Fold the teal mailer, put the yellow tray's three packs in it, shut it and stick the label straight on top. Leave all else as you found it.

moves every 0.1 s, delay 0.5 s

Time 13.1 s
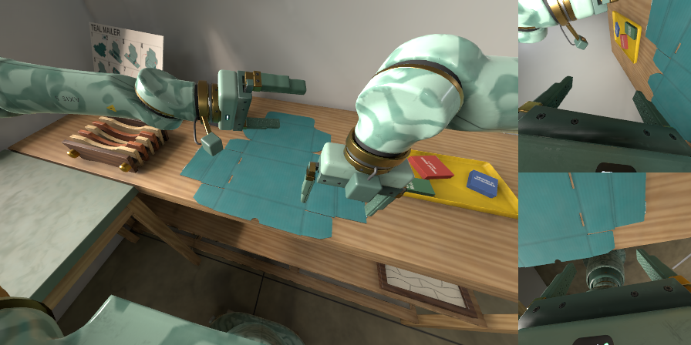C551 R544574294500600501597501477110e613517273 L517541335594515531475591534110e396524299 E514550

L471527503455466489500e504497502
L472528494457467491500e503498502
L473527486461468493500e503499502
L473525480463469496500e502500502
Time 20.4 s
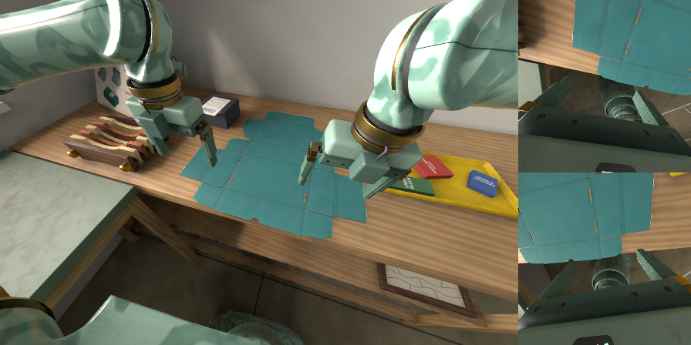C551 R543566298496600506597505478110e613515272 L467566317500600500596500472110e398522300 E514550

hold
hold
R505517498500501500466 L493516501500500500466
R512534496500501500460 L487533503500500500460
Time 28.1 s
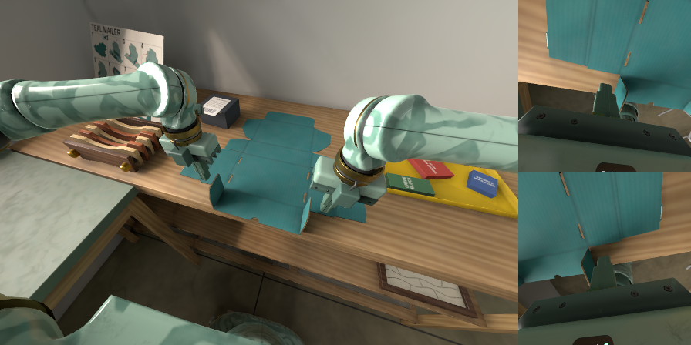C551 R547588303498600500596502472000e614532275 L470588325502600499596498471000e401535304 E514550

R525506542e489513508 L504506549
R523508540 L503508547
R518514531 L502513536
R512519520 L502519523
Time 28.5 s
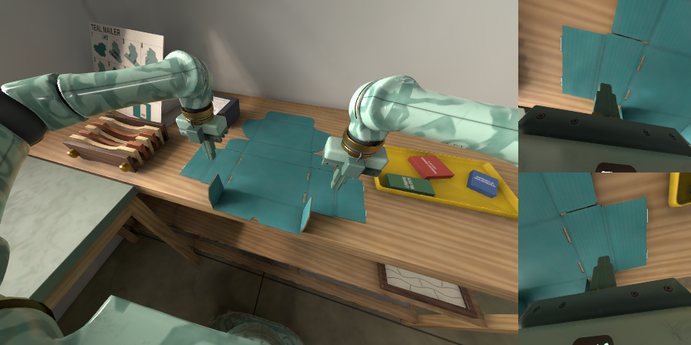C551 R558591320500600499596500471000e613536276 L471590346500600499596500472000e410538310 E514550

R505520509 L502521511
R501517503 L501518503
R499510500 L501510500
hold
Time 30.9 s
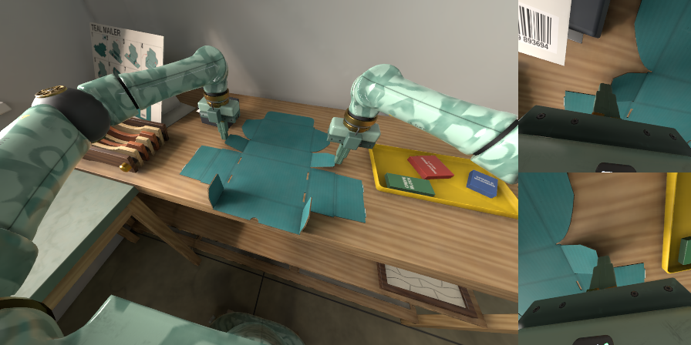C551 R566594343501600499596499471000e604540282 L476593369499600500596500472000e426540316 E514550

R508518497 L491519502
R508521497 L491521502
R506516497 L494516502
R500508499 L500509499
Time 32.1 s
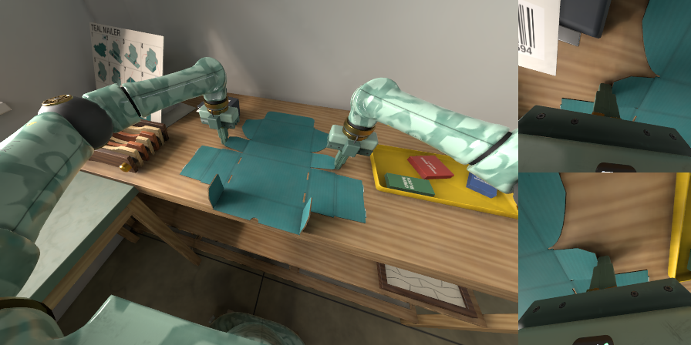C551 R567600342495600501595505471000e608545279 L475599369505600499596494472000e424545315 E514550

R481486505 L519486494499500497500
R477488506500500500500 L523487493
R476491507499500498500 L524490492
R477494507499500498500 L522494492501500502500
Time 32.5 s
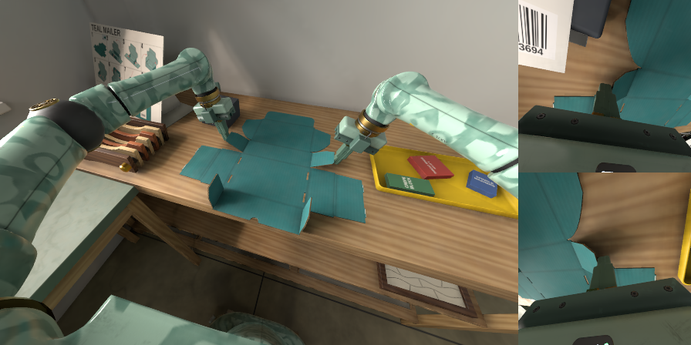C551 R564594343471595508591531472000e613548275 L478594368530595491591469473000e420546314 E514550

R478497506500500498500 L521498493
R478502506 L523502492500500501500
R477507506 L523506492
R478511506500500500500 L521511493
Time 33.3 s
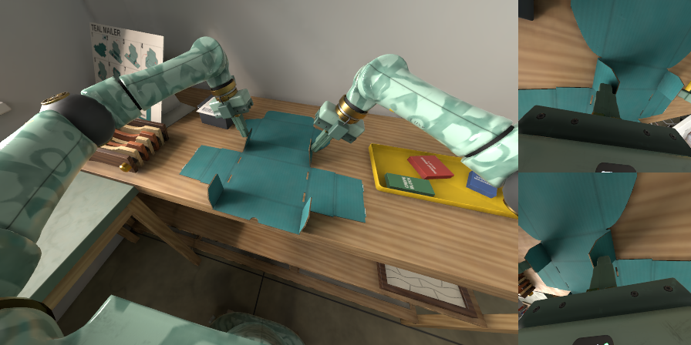C551 R546589349467594509590534473000e600546284 L497588363533594490590465473000e429544317 E514550

R496509500 L504510498
R497506500 L502507499
R499503499 L500503499
R503493499 L497493500
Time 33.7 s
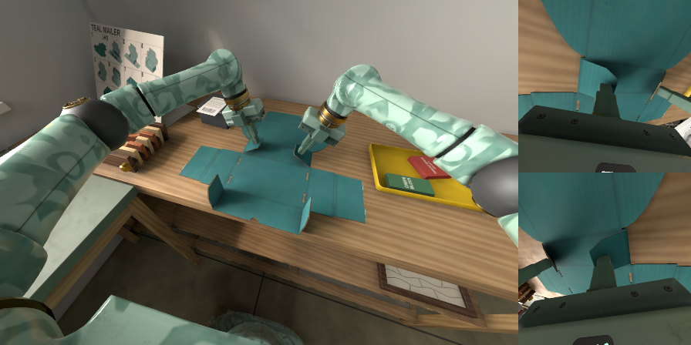C551 R538595351467594509590534473000e594549286 L504594361533594490590465473000e433548317 E514550

R507484497 L492483502
R514477495 L485476504
R520478493 L480477505
R524482492 L476483507
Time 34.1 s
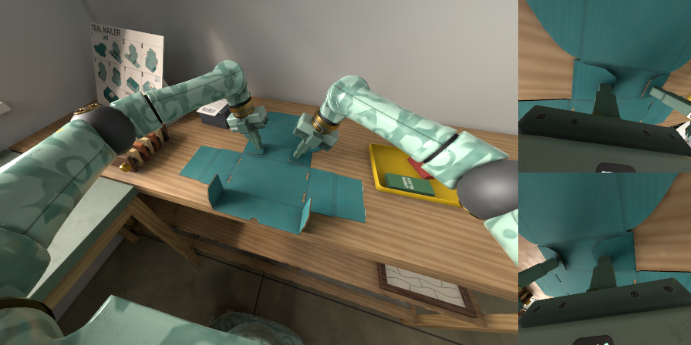C551 R537599352467594510590534473000e593551286 L505598360533594490590465473000e433549317 E514550

R527489491499500498500 L473489509501500503500
R528494490495499487500 L471494508504500513500
R526496489493497475510 L469498506507500524500
R512492485494488475500 L462501501508500524500
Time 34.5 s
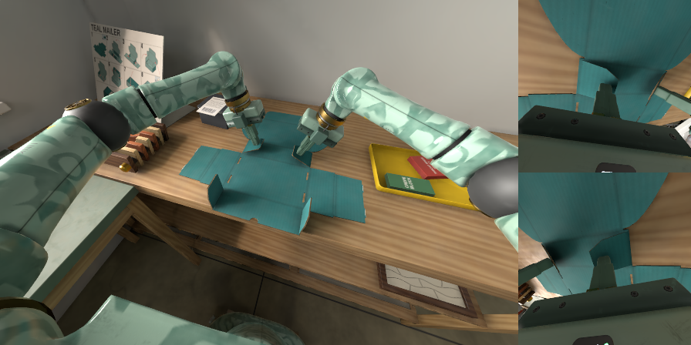C551 R541592350467594510590534473000e599547284 L501591361533594490590465473000e430545317 E514550

R496488481497478482513 L456504494506500517500
R482486479499470491500 L453506487503500509500
R474486479499467497511 L453507483
R472490481499466499500 L454508481
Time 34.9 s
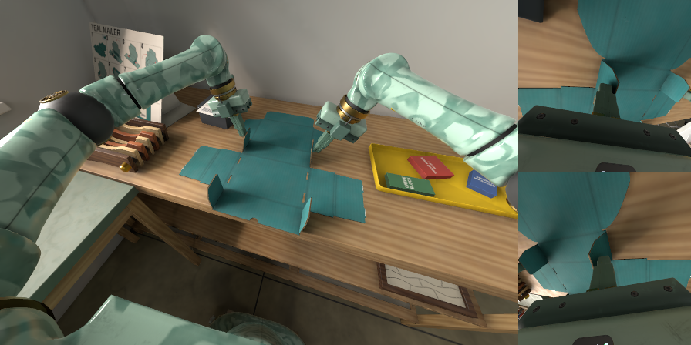C551 R552588346479598506594522473000e601540284 L489587365521597494593478472000e427540316 E514550

R470495484500466500511 L454508481
R470502486500467500500 L455507482
R471506489500467500510 L458509483
R470510490500466501500e481519507 L468514487
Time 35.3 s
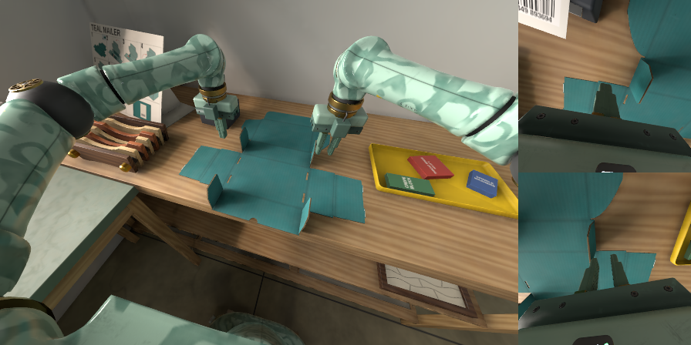C551 R550583339500600500600500505033e597535286 L471589362500600501596500472000e414538312 E514550

R470512492500467501511e479522506 L481519492
R471515492500467500500 L491520496
R471517493500467500504 L497517498
R476525494500474501500 L500510499
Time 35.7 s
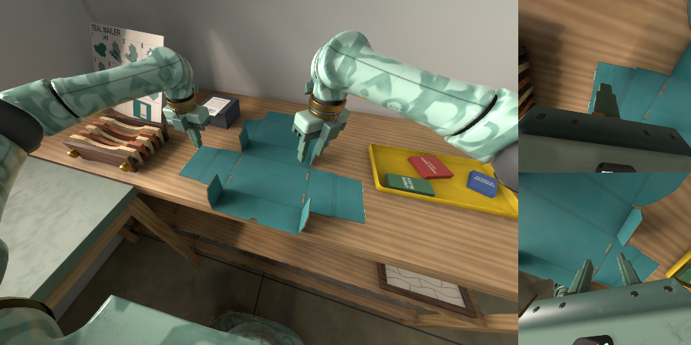C551 R537582333500600500585500553054e591537288 L452593354500600501596500472000e398540301 E514550

R484533495500482501500
R492531498
R497521500501498500500
R500510500
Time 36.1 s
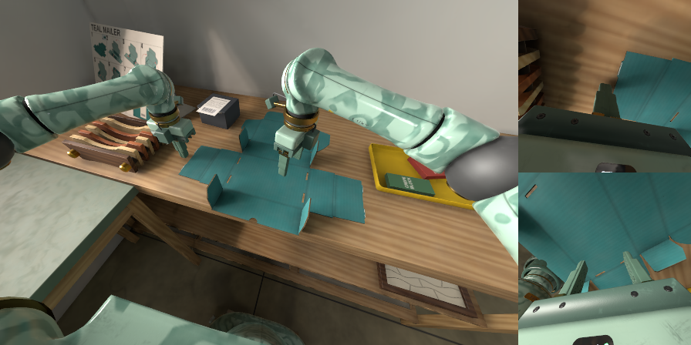C551 R525588329501600499549500587069e582546290 L444600351500600500596500472000e394543298 E514550

R500504500500500500500
hold
hold
R500507500 L504503498
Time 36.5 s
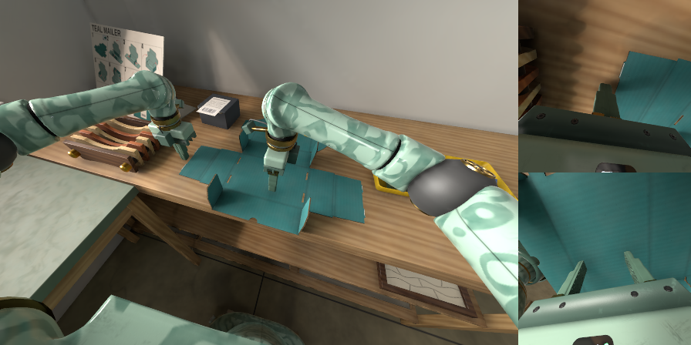C551 R519600328500600499529501596069e578556289 L444601351500600500596500472000e394543298 E514550

R500509500 L507501496
R501510500 L509501496
L508501498
L505501499
L503500500
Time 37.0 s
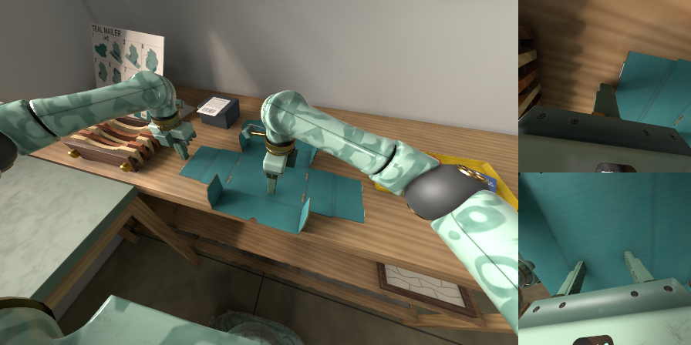C551 R519601328500600500529499596069e578556290 L444601351500600501596500472000e394544299 E514550

L502497500
L503492500
L504487500
L505483500
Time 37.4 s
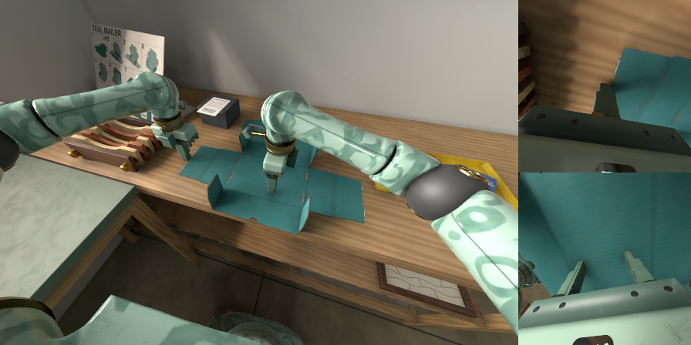C551 R519601328500600500529499596069e578556290 L447601350500600500596500472000e395544299 E514550

L507478499
L510475498
L512475498
L513476497
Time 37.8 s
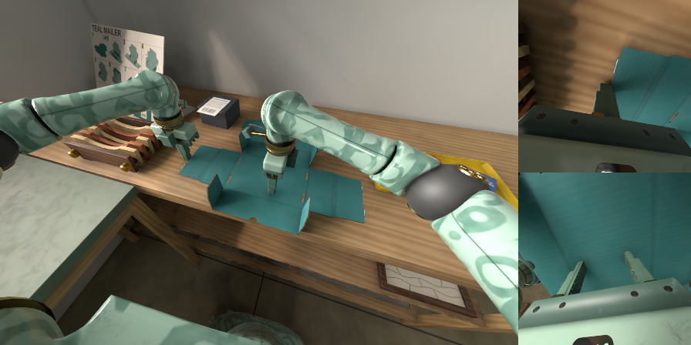C551 R519601328500600500529499596069e578556290 L447599350500600500596501472000e395542299 E514550

L514477497
L512482498
L498504502
L482529507
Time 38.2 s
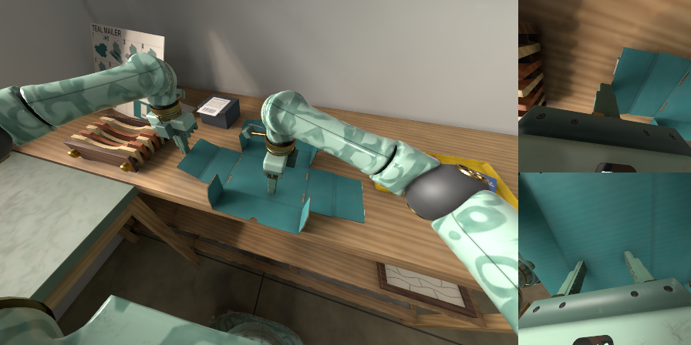C551 R519601328500600500529499596069e578556290 L449590349499600500596501472000e396538301 E514550

L478546508
L484549506
L493532504
L497512502
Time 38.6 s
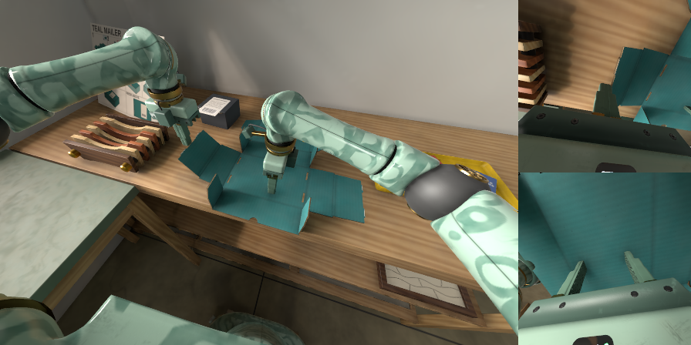C551 R519601328500600501529499596069e578556290 L453581348500600500596500472000e397535302 E514550

hold
hold
hold
hold
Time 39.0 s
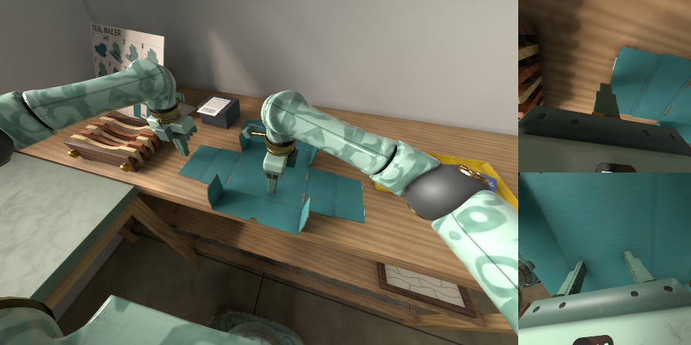C551 R519601328500600500529499596069e578556289 L446600350500600500596500472000e395544299 E514550

hold
L501500502
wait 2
L500501501
hold
L498501501
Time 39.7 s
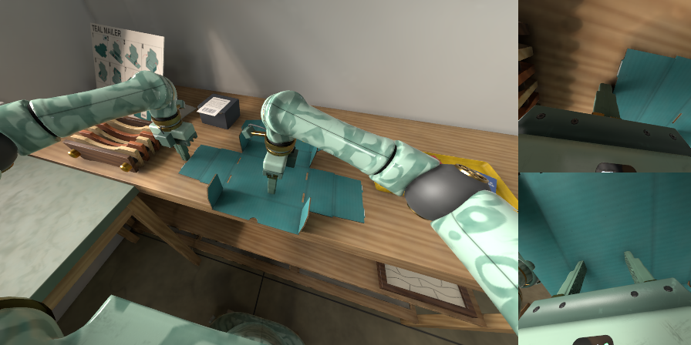C551 R519601328500600501529499596069e578556290 L445601350500600500596500472000e394544299 E514550

L495501502
L495502503
L497504502
L499505501
hold
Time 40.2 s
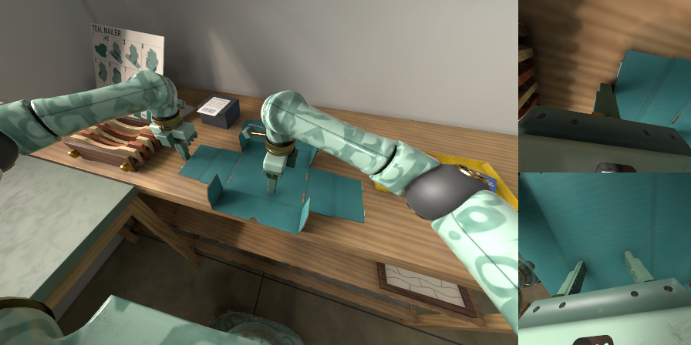C551 R519601328500600500529499596069e578556290 L445601350500600500596500472000e394544299 E514550

hold
L504503499
L508502498
L511502497
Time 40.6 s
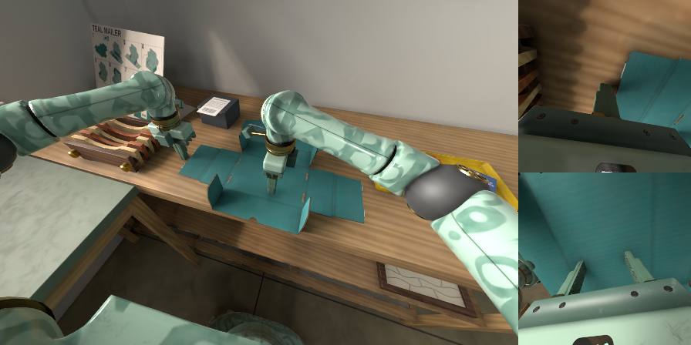C551 R519601328500600501529499596069e578556290 L444601351500600500596500472000e394544299 E514550

L509502498
L506501499
L503500500
L503497500
L503492500
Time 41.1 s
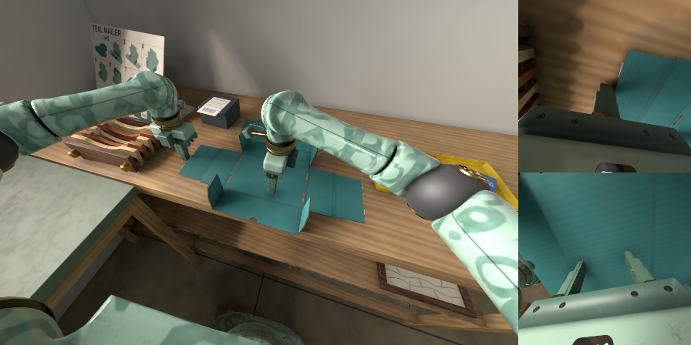C551 R519601328500600500529499596069e578556290 L446601350500600500596501472000e395544299 E514550

L504487500
L505484499
L507480499
L509476498
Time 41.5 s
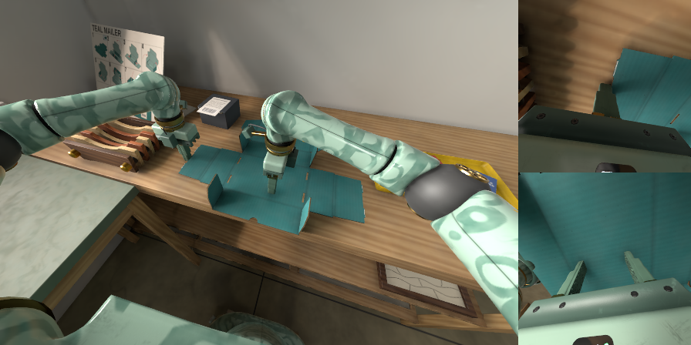C551 R519601328500600500529499596069e578556290 L447600350500600500596501472000e395544299 E514550

L511475498
L512476497
L513478497
L515478497
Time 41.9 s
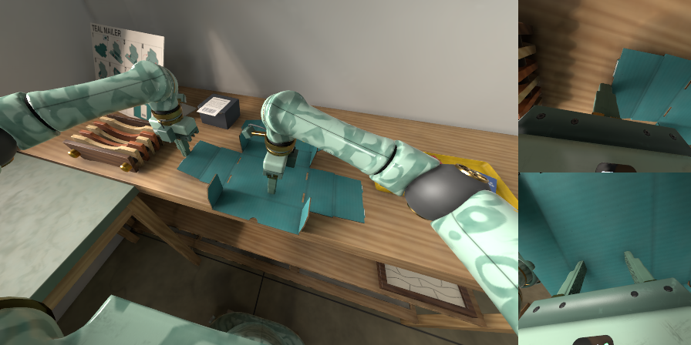C551 R519601328500600500529499596069e578556290 L448594349500600500596500472000e396541300 E514550

L515480497
L512485498
L496503503
L480522508
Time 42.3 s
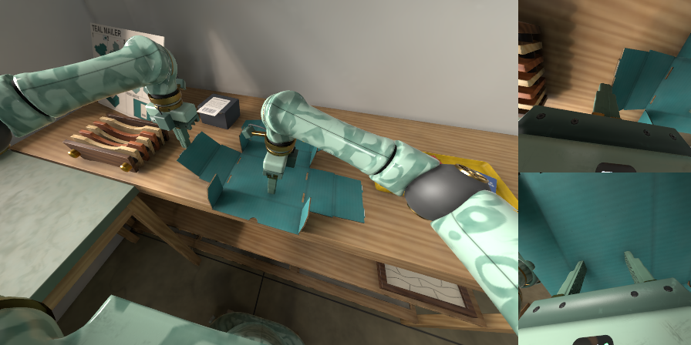C551 R519601328500600500529499596069e578556290 L452583348500600500596500472000e397536302 E514550

L477530508
L483530506
L487539505
L488546504
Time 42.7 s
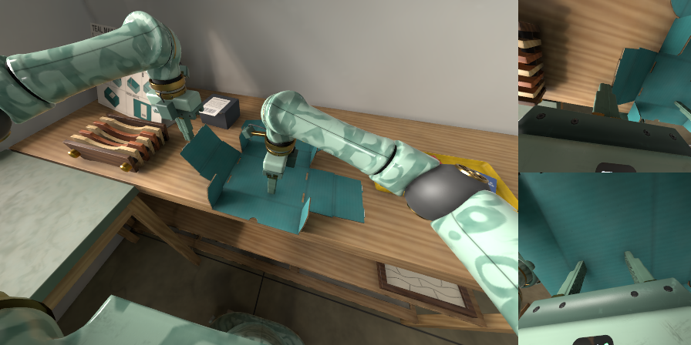C551 R519601328500600501529499596069e578556290 L455578347500600500596500472000e399533303 E514550

L493532503
hold
L500501501
hold
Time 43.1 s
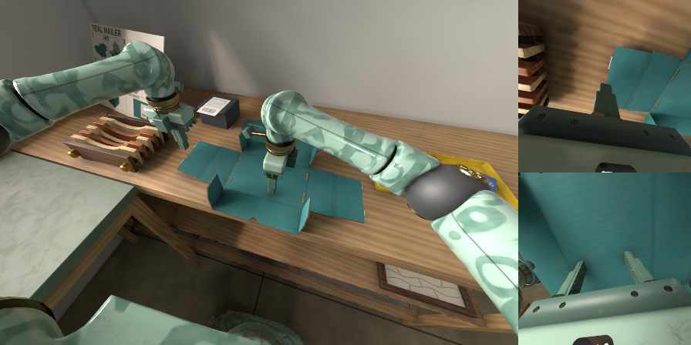C551 R519601328500600501529499596069e578556290 L447592350500600500596500472000e395540300 E514550

hold
hold
L504495500
L507490499
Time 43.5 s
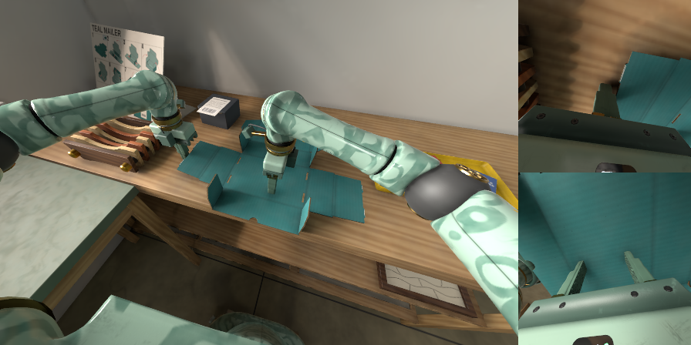C551 R519601328500600501529499596069e578556290 L445600350500600500596500472000e394544299 E514550

L507490499
L504493499499500499500
L504493499497500492500
L505491499495500485500
L507488498493500479500
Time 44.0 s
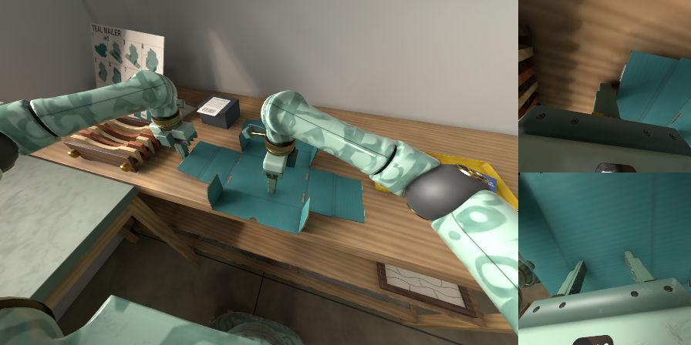C551 R519601328500600500529499596069e578556290 L447599350500600500596500472000e395543299 E514550

L509485498492500476500
L512481497493500477500
L515476497494500481500
L520471495497500492500
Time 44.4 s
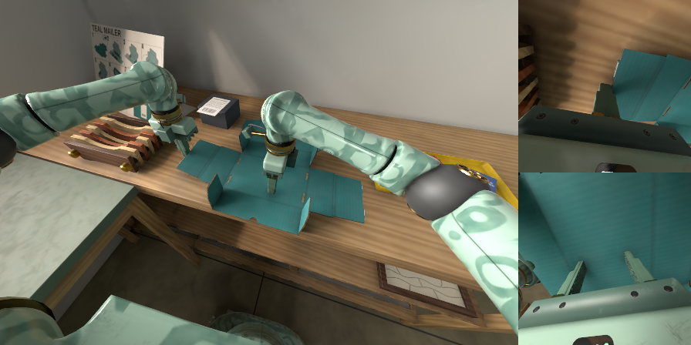C551 R519601328500600500529499596069e578556290 L448595350508600498596492472000e393542298 E514550

L525468494501500503500
L528471492504500514500
L531474491506500521500
L534479490507500524500
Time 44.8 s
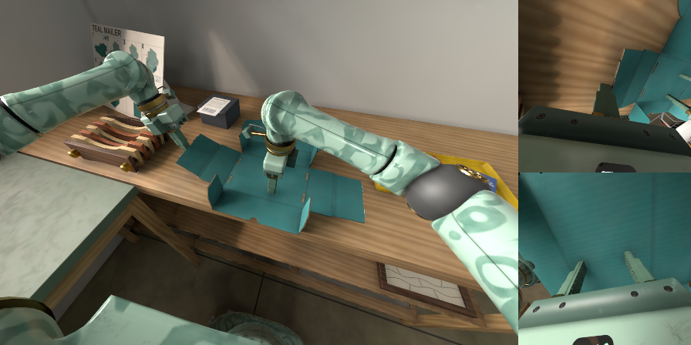C551 R519601328500600500529499596069e578556290 L452588348539591488588459474000e390543295 E514550

L537483490508500524500
L539488490506500518500
L534494491503500510500
L503499500501500504500
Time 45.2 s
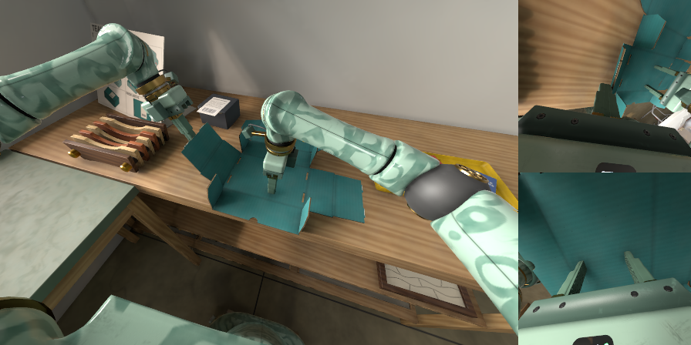C551 R519601328500600500529499596069e578556290 L463575345531594490591467473000e397535302 E514550

L470503510
L455506515
L457507514
L470499511
